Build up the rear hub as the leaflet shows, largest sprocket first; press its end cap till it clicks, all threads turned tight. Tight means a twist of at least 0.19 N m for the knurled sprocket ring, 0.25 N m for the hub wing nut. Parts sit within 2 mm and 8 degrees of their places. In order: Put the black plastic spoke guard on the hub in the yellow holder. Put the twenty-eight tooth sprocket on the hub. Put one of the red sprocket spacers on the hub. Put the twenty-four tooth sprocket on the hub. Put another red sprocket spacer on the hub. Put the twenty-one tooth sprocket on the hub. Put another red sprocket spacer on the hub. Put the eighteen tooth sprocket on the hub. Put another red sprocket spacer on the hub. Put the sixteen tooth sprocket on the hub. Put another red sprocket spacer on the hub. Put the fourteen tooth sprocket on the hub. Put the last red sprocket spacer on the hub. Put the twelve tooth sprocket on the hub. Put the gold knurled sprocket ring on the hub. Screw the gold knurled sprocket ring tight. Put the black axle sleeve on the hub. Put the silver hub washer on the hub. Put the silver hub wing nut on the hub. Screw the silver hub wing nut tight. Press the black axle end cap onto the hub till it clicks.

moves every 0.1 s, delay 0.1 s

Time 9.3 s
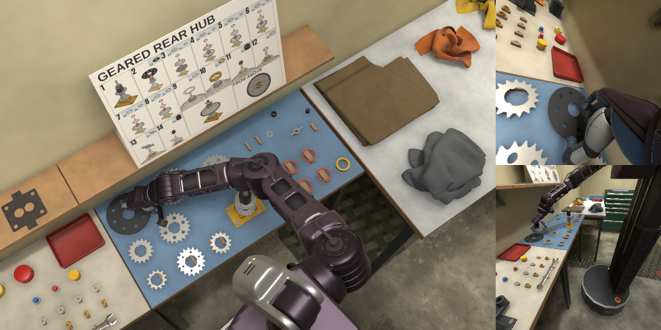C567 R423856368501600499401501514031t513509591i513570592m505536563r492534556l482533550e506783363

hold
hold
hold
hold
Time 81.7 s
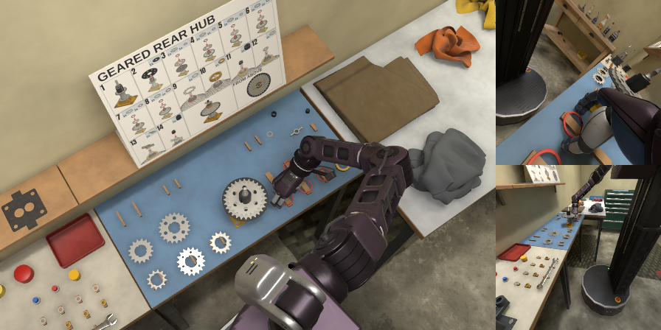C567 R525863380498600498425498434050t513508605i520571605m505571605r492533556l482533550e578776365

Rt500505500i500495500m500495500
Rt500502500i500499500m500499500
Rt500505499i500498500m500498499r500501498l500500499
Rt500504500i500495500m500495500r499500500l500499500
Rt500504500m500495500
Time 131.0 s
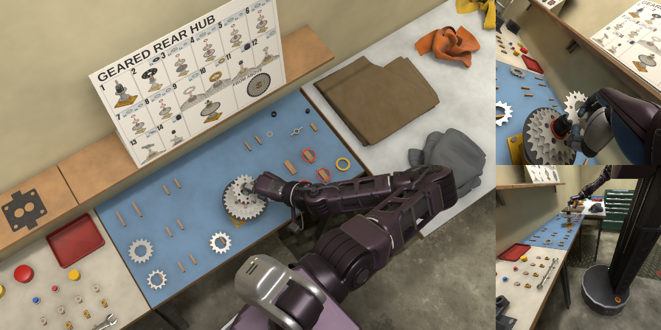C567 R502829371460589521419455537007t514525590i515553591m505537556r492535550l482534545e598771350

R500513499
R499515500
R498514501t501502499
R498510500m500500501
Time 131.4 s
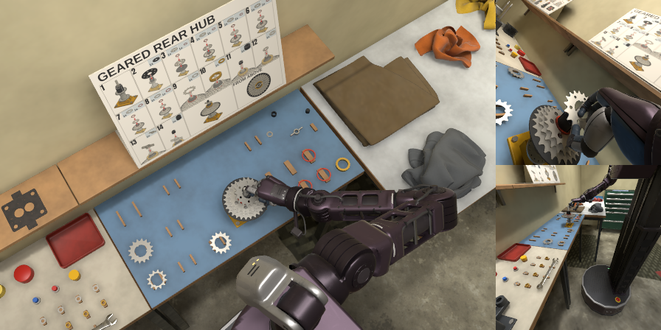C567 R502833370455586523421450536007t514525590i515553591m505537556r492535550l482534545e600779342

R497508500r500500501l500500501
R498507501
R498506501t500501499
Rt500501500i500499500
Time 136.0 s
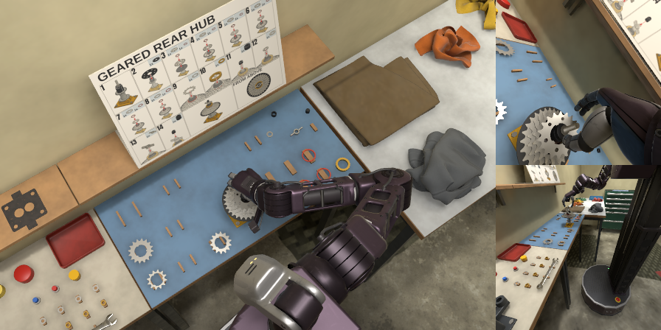C567 R495824370502598519425489565037t513517604i520567605m505567605r492534555l482533549e579787357

R502511502e494487513
R501511500
R500509499
R500507499
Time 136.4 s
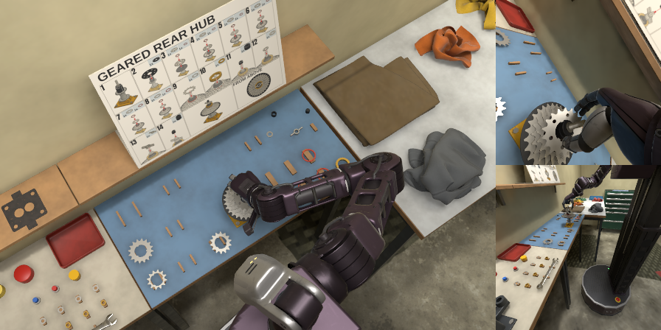C567 R495829371507598519428491569045t512511605i520569605m505569605r492534556l482533550e575782364

R500507499
R500506499m500497499
R500505499
R500506500i501500500m500496499
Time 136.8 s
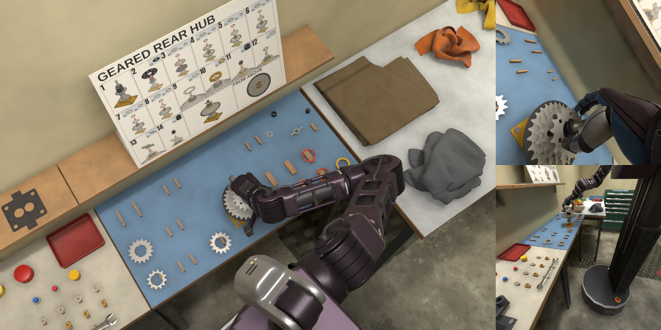C567 R495831371506598520428491569047t512510605i519569605m505571606r492534556l482533550e575783363

R501506502
R502506503t501499500m500496500
R502506504m500495500
R502506505
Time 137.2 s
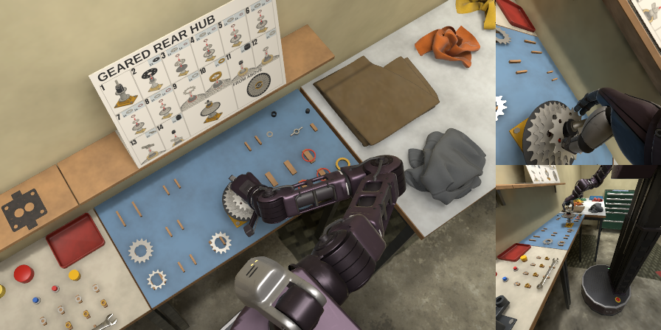C567 R495831371506598520428490569047t513509605i520568605m505570605r492534556l482533550e575782363

R502506505i500502501
R503506505t499501499
R502506505t498502499
R502506504497500500500i499503501
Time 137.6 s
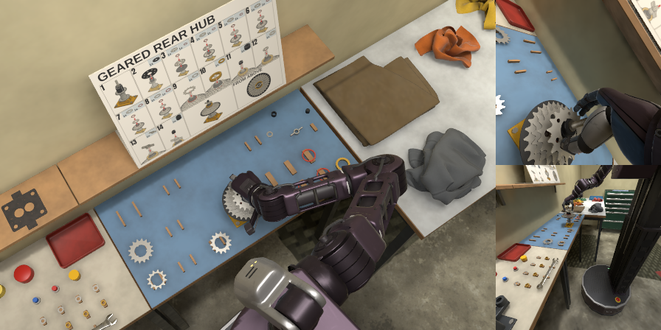C567 R495831372506598520428490569047t514508604i521567605m505568605r492534556l482533550e576782363

R501506504491500502500t498502500m500502500
R501507503488500504500i499503500
R501508502488501505500t498502501m500503500
R501509501491497504500
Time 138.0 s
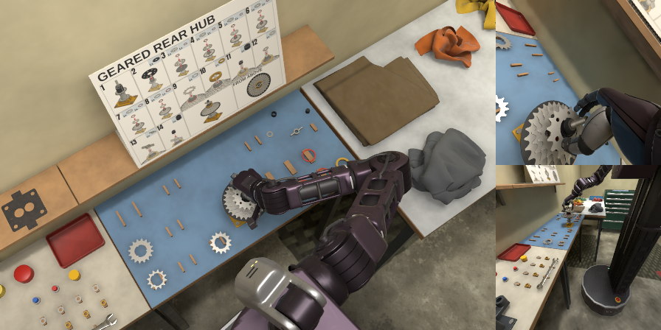C567 R496831373501600510428494569046t513509604i520568606m505567605r492534556l482533550e578778364

R500509501495490501500m500503501
R499510501499486499500
R499510500500484499500m501503502
R500510500499484499500t498501500
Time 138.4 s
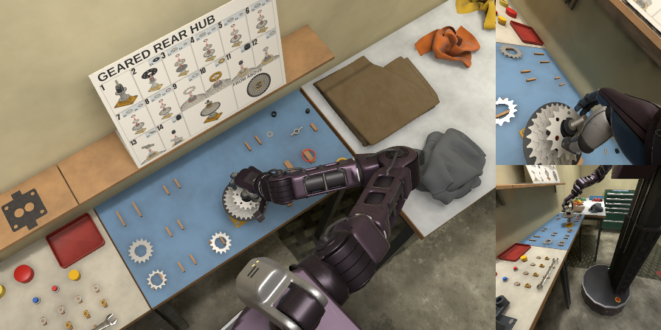C567 R496831373497600503421496561046t513510605i519569605m505567604r492534556l482533550e581773364

R500510500499484499500i501501500m501504503
R500510500499484499500
R500510500499484499500
R500510500498484498500i501500500m501504503
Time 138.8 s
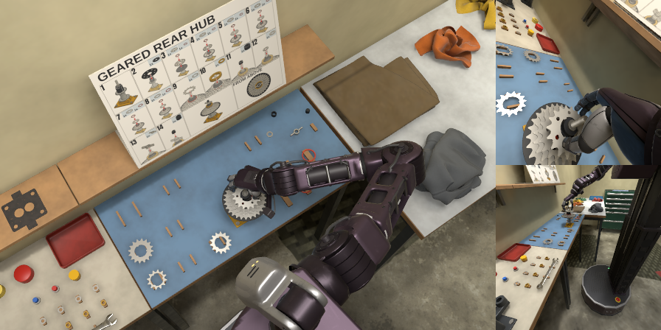C567 R496831373496600503409495541046t512510604i520570605m505568604r492534556l482533550e583769365

R500510500498484498500
R500510500499484499500t499500500i500499500
R501510500499484499500m501505503
R501510500499483499500i499499500
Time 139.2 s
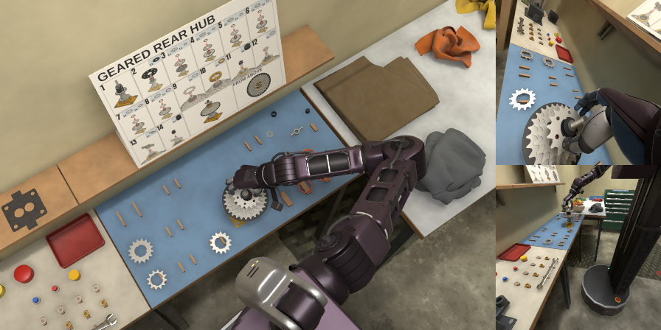C567 R496831373496600501402496519046t512510604i521570605m505568604r492534556l482533550e583766367

R500511500499482499500t500500501m501505503
R500511500499482498500i500499500m501505503
R500511500499481498500
R500511500499481498500m501506503
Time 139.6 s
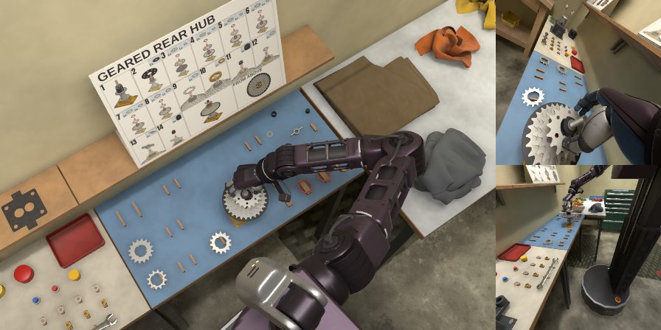C567 R496831373496600501400496495046t513510605i520569605m505568605r492534556l482533550e581764369

R500511499499481498500t499499500
R500511499499481498500
R500511499499481499500
R500510499499485499500t498499499
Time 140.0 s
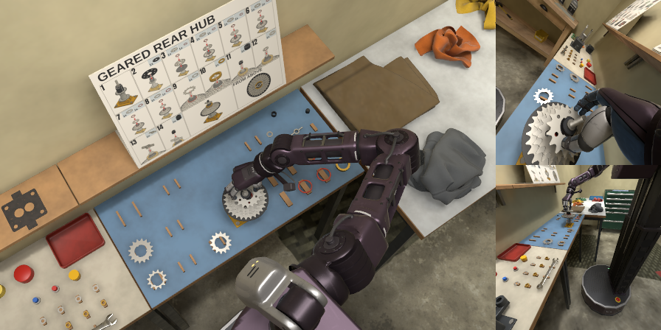C567 R496831373496600500405496469046t513510605i520569605m505569606r492534556l482533550e578764370

R500507499m501506502
R500506499m501506502
hold
hold
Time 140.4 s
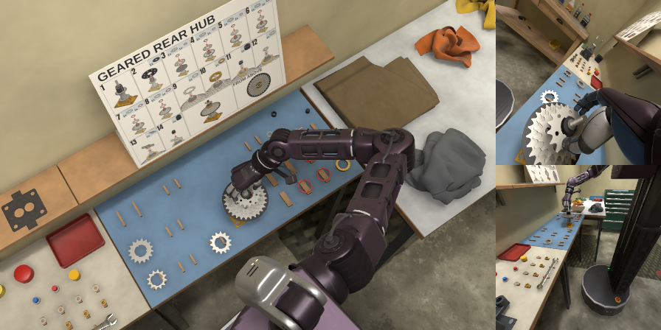C567 R496831373496600499410496458047t512510604i520569605m505569606r492534556l482533550e577765371

R499502499500500499500
R500499499500501499500
R502498500t500499501
R505497500500502500500m500501500
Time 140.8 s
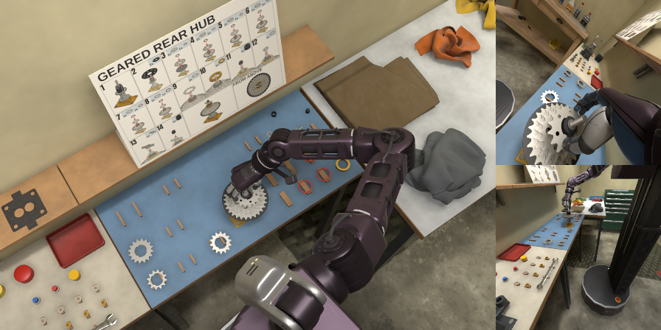C567 R496831373497600499409497458048t511510604i520569605m506573607r492534556l482533550e577765371

R504499500t501500500m499498498
R501502499t501501500m499496498
R499505499m499496498
R498505499m500497499e499499501
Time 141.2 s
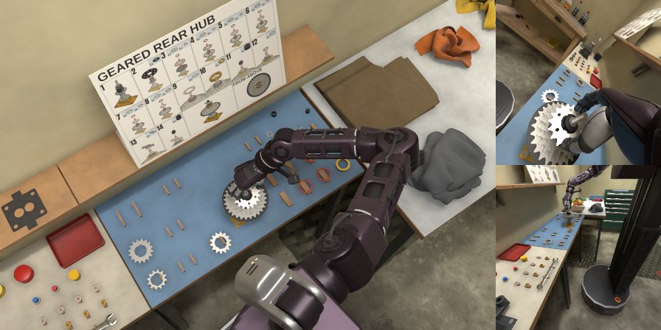C567 R498830373497600499408496460048t512509604i520569605m505572606r492534556l482533550e579764370

R497503499
R496502499
R496502499
R496502499m500501501
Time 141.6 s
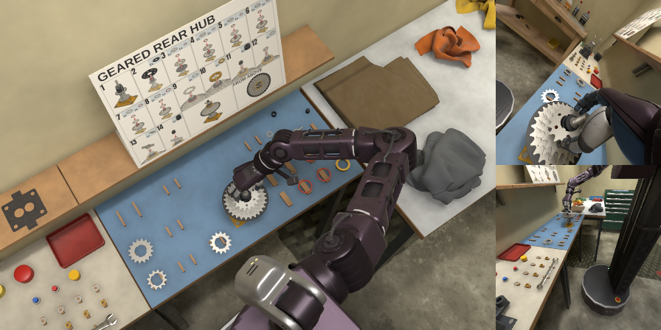C567 R497831373497600499409496460047t513509605i520569605m505568604r492534556l482533550e578764371

R495501499
R495501499
R495501499t500504500m499503502
R495502499i500498500m499499501
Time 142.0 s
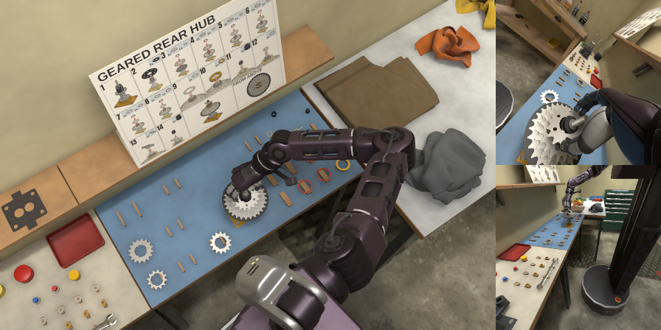C567 R496831373497600499409497460049t513506605i520569605m506567605r492534556l482533550e577764371

R497503500501500499500t500511500i499495500m499496500r500500498l500500498
R499505500t500518498i499493499m500494498
R500506501500500499500t500519498i499494499m500493498r500500497
R501507501499501500500t500517499i500497500m500495500l501500498
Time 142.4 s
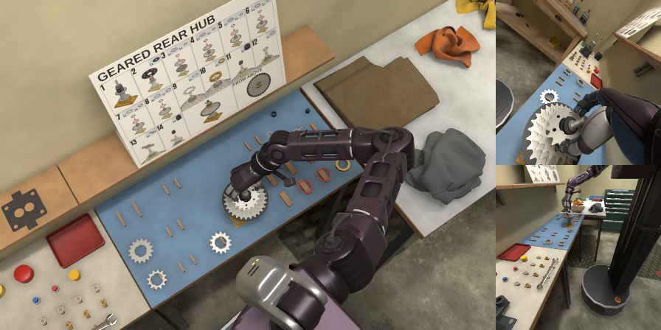C567 R496832372497600500409498460047t513505605i519565605m505566605r492534554l482533549e577765371

R499506500499505501500t500511499i500501500m499499501r500500498
R498506500499510500500t500507500i501503501m499501502r500500498l501500498
R498506500499513500500t501505500i500504500m499502501r500500498l500500498
R498507501500515500500t502504500i500504500r500501498
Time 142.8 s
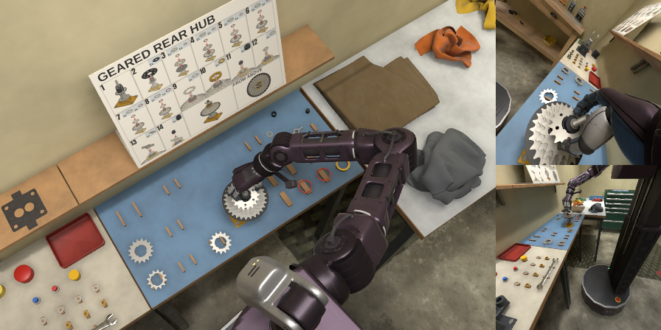C567 R496832372497600499406497466043t511507604i519563605m506563603r492534552l483533547e578764370

R498507501500517499500t502503500i500503500m499503502l500501499
R498506502500519499500t502503500m499504502r500501501l500501501
R499506502499519499500t502502500l500500502
R499506502499519499500i500501500r500500502
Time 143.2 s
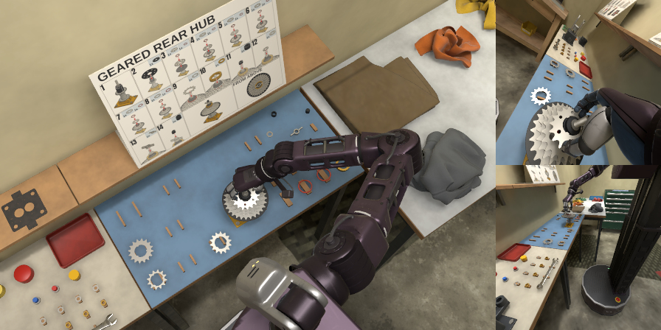C567 R496832372497600500401497488046t511506604i520567605m506563603r492534550l482534545e580763369

R499506503500520500500r500500502l500499502
R499505503500519500500
R499503503500512499500t502507500i500499500m498501502
R499501503500506499500t502508500i500498500m498500502r499500499l500501499
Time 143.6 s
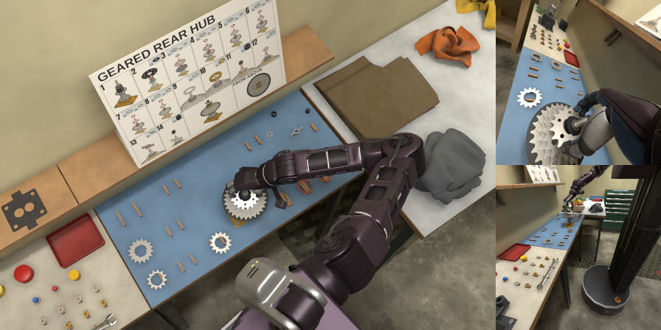C567 R496832372496600501401496514048t511505604i520568605m507565603r492534553l482533548e582765368

Rr499500498l500501498
R499501503t501507500
Rt501505501i500501500m499500501
Rt501504500
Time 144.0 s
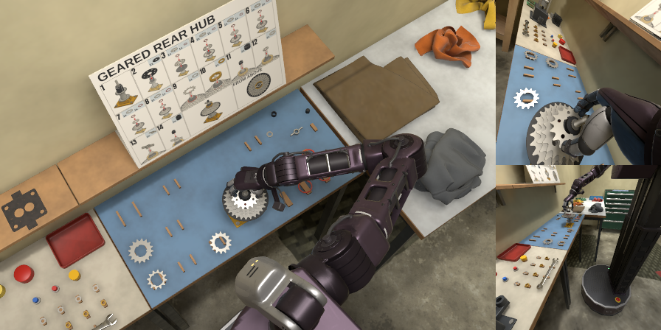C567 R496832372497600501402497519047t511506604i520566605m507566604r491534551l482534546e582765367

R499501503t501503500m499501501r500500501l501500501
R499499503503507501500i500501500
R500495502505514504500t501502500r500500502
R500493500506517505500l500499501
R500493497507518505500m499501500
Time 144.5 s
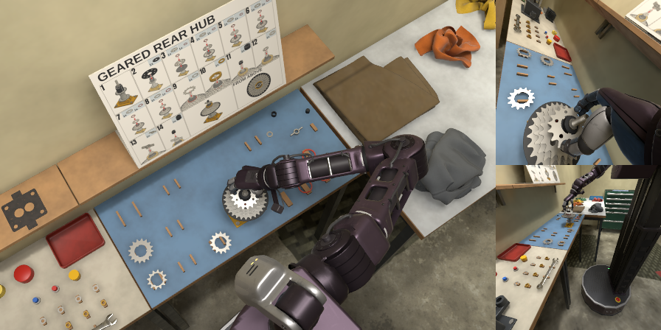C567 R496831373495600504404494528048t513506604i520568605m506566605r491534552l482534547e584766366

R501495494507518505500t500502500i500501500m499502500r500499502l500499502
R502498493506516505500r500500502
R502502495504510504500
R500505498r500500501l500500501
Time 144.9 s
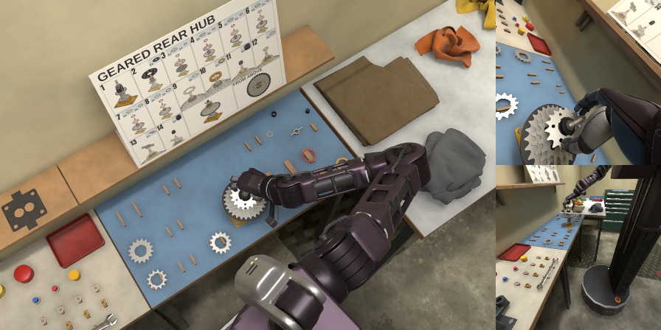C567 R497829371490598515415483549047t513509604i520568605m505568605r491534554l482533549e585770363

R499507499
R499507499
R500505499e499499501
R499504500
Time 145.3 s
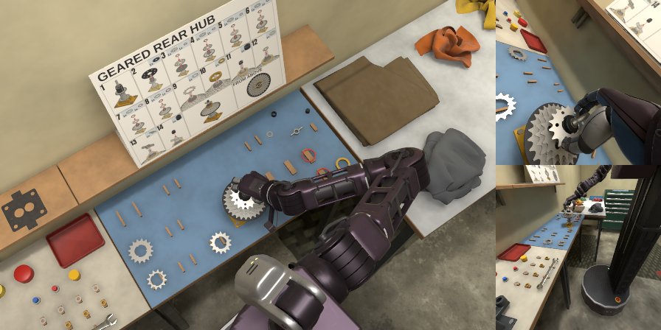C567 R497831371489598517416481552047t513509604i520568605m505568605r491534555l482533550e585772362

R498503502
R498502503
R497502504m501501500
R497502504t500502500
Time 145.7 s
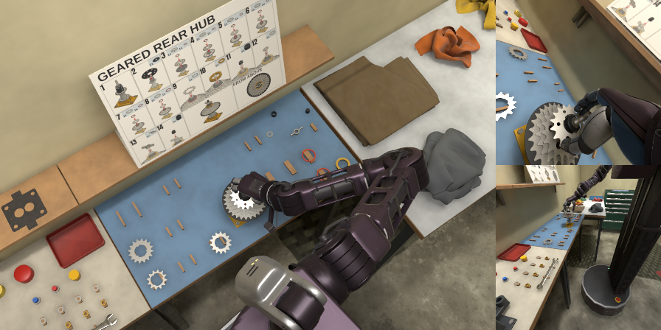C567 R497832371488598517416481551047t513508604i520568605m505567605r491534555l482533550e585772363

R497502504t500503500m500503501
R497502504
R497502504m499505502
R497502504499500499500
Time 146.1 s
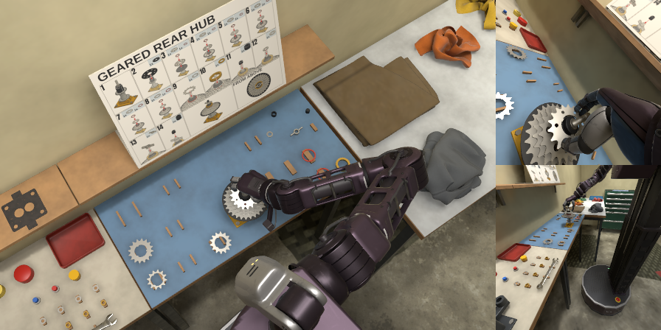C567 R496832372488598517416481551046t513509604i520568605m506566604r491534555l482533550e584772363

R497503503495500496500t499502500m500506502
R498503502491500494500m500503501
R499501499490500494500t499500500m500499499
R500501498491499495500t500499500m500498499
